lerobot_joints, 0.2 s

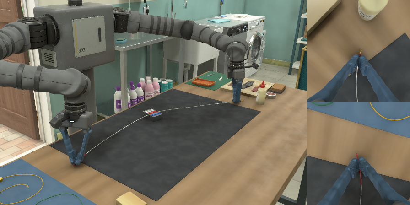R joints 84 69 -97 113 -132 98 80, 461 -391 19, 4 -10 -99, -90 -43 1, 0. L joints 77 51 -83 72 -132 99 33, 629 430 18, 7 7 -100, 66 -75 0, 0. Camera 1205 -928 582, -58 72 -38, 78 63 1
{"right_j1.pos": 84.1, "right_j2.pos": 69.3, "right_j3.pos": -97.3, "right_j4.pos": 113.0, "right_j5.pos": -132.5, "right_j6.pos": 97.8, "right_j7.pos": 80.1, "right_grip.pos": 0, "left_j1.pos": 77.5, "left_j2.pos": 50.6, "left_j3.pos": -83.5, "left_j4.pos": 72.0, "left_j5.pos": -131.9, "left_j6.pos": 98.7, "left_j7.pos": 32.7, "left_grip.pos": 0}

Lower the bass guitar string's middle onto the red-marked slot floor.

{"right_j1.pos": 83.0, "right_j2.pos": 69.7, "right_j3.pos": -96.9, "right_j4.pos": 112.2, "right_j5.pos": -131.0, "right_j6.pos": 95.8, "right_j7.pos": 79.5, "right_grip.pos": 0, "left_j1.pos": 76.9, "left_j2.pos": 50.0, "left_j3.pos": -83.2, "left_j4.pos": 70.4, "left_j5.pos": -130.9, "left_j6.pos": 98.3, "left_j7.pos": 31.5, "left_grip.pos": 0}
